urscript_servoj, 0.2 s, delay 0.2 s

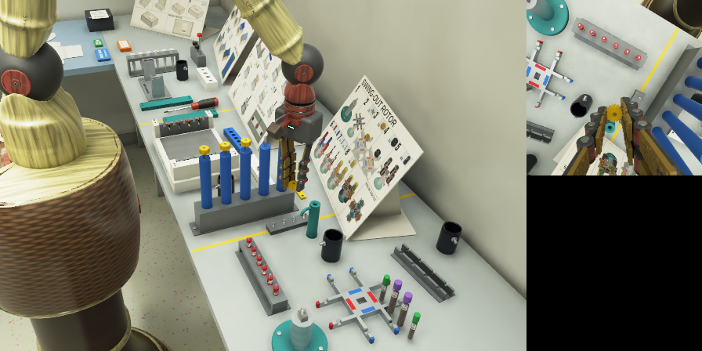R joints 21 13 36 93 0 36 -52, 533 -194 217, 1 -1 -100, -52 85 -1, 20. Torso joints 340. Base. Camera 121 -1007 886, 31 75 -59, 93 -36 3
servoj([0.3685, 0.2349, 0.6345, 1.6243, -0.0040, 0.6367, -0.9107])
rq_move(216)
set_torso([0.340])
set_base([0.000, 0.000, 0.0000])

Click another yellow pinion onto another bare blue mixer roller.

servoj([0.2121, 0.0948, 0.5971, 1.7138, 0.0054, 0.7334, -0.7527])
rq_move(254)
set_base([0.000, 0.000, -0.0002])
